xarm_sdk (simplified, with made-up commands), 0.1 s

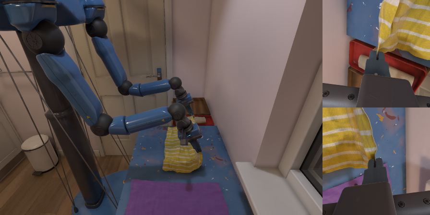R 608 -179 948, 44 0 -90, 90 1 44, 2. L 606 146 948, 44 0 -90, -90 -1 -44, 2. Base. Camera 497 -779 1504, -7 87 -48, 100 6 -5
right.set_servo_cartesian([607.9, -178.7, 948.2, 153.7, 0.1, 90.3])
right.set_gripper_position(16)
left.set_servo_cartesian([606.3, 145.8, 947.7, -153.8, -0.1, -89.7])
left.set_gripper_position(18)
base.move(0.0, 0.0, 0.0)

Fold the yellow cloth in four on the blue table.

right.set_servo_cartesian([591.0, -178.7, 944.7, 152.7, 0.1, 90.3])
right.set_gripper_position(26)
left.set_servo_cartesian([591.3, 145.8, 944.2, -152.3, -0.1, -89.7])
left.set_gripper_position(26)
base.move(0.1, -0.1, 0.0)
